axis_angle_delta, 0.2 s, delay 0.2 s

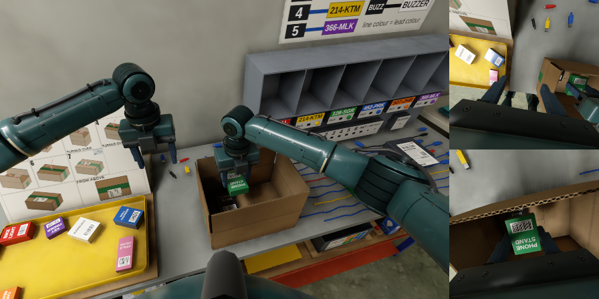R 513 -32 144, -1 -1 -100, 28 -96 0, 53. L 492 167 250, 0 0 -100, 20 -98 0, 70. Base. Head 0 44. Camera 112 0 656, 72 0 -70, 0 -100 0

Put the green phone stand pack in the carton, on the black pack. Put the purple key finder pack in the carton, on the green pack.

right position: 0.4 1.7 -6.3; rotation: 0.23 -0.97 -0.02 5.4; gripper: 4.4
left position: 0.0 0.0 0.0; rotation: 0.79 0.12 0.60 0.1
base: 0.0 0.0 0.0
